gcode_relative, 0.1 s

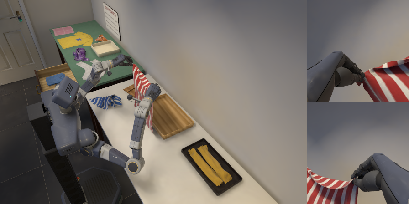R 551 -146 1322, 48 77 -43, 64 3 76, 0, tips 14 41 125, 23 49 125, 4 48 126, -13 47 122, -28 49 110. L 554 164 1323, 82 -5 -57, -57 3 -82, 0, tips 14 -43 125, 23 -47 125, 3 -55 127, -13 -47 122, -27 -48 109. Base. Camera 8 -1096 2159, 38 65 -66, 87 -50 0

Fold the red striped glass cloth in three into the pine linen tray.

T1 G91 G1 X-0.3 Y-0.6 Z-5.6
T2 G91 G1 X-0.7 Y0.2 Z-6.0
